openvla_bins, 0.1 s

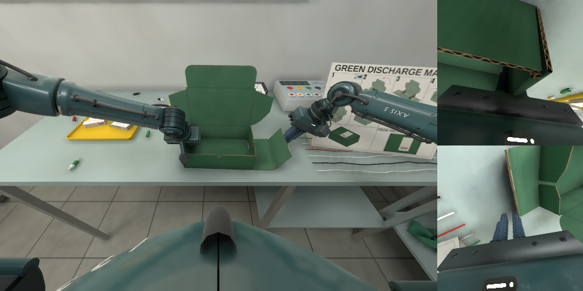R 248 -26 555, -40 53 75, -91 -31 -27, 11. L -113 -7 587, 2 26 97, -100 -2 3, 9. Base. Head 0 46. Camera 439, 0 -70 -72

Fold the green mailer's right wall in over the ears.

118 123 123 136 126 135 63 128 128 128 128 128 128 16 128 128 128 128 128
